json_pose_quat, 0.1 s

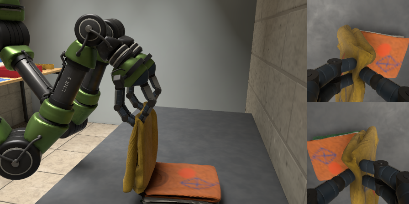R 603 -39 1057, 15 3 -99, -99 5 -15, 4, tips 0 -11 144, 12 10 146, -12 11 146. L 605 84 1058, 15 -3 -99, 99 5 15, 2, tips 0 9 144, 12 -10 145, -12 -10 145. Base. Camera 716 -653 1268, -11 96 -26, 99 12 1
{"right": {"position": [0.603, -0.039, 1.057], "rotation": [0.063, -0.687, 0.723, -0.040], "gripper": 0.004, "thumb": [0.000, -0.011, 0.144], "index": [0.012, 0.010, 0.146], "middle": [-0.012, 0.011, 0.146]}, "left": {"position": [0.605, 0.084, 1.058], "rotation": [0.065, 0.687, 0.723, 0.042], "gripper": 0.002, "thumb": [0.000, 0.009, 0.144], "index": [0.012, -0.010, 0.145], "middle": [-0.012, -0.010, 0.145]}, "base": [0.000, 0.000, 0.000]}

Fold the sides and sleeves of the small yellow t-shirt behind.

{"right": {"position": [0.626, -0.037, 1.049], "rotation": [0.050, -0.687, 0.724, -0.025], "gripper": 0.000, "thumb": [0.000, -0.002, 0.141], "index": [0.012, 0.004, 0.143], "middle": [-0.012, 0.004, 0.143]}, "left": {"position": [0.628, 0.086, 1.050], "rotation": [0.051, 0.687, 0.724, 0.025], "gripper": 0.000, "thumb": [0.000, 0.003, 0.141], "index": [0.012, -0.004, 0.143], "middle": [-0.012, -0.004, 0.143]}}
